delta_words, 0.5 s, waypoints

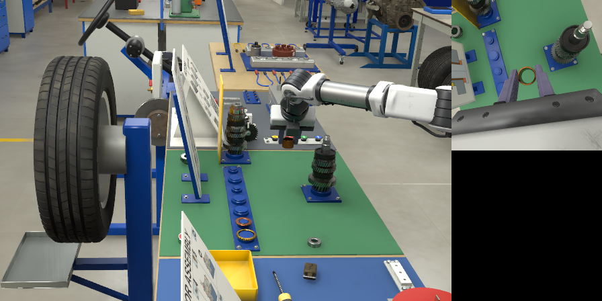R 189 553 1427, 2 82 57, 100 0 -2, 30. Base. Camera 748, 1 38 92, 100 -4 0

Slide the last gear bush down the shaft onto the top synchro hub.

R right 116 up 24 away 60 cw 25 close 30
